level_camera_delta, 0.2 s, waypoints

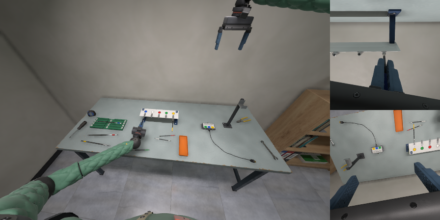R 328 139 638, 0 100 0, -100 0 4, 110. L -212 763 660, 8 9 99, -97 -23 10, 5. Camera 880, 0 67 74, 100 0 0

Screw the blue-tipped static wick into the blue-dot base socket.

R500500499500500500500 L499499501507501560495
